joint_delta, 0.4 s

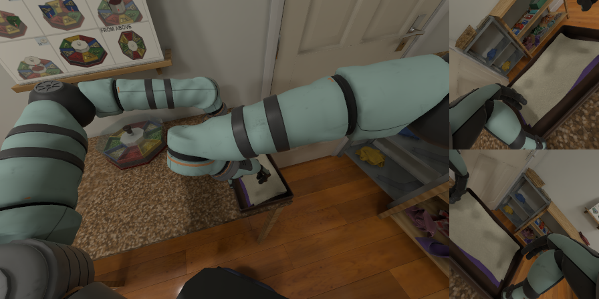R joints 129 13 -90 97 -128 131 -65, 391 71 918, 0 0 -100, 55 -84 0, 60, tips 12 3 105, 18 76 105, 4 75 105. L joints 100 68 -86 100 119 -65 12, 549 175 877, -14 20 -97, -53 81 24, 60, tips 13 -3 104, 18 -76 106, 3 -76 105. Torso joints 157. Base. Head 20 36. Camera 201 32 1266, 60 28 -75, 33 -94 -8

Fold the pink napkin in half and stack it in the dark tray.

R500500500500500500500501t500500500i500500500m500500500 L463566562536509587428499t500500500i500501500m500501500 B500500500
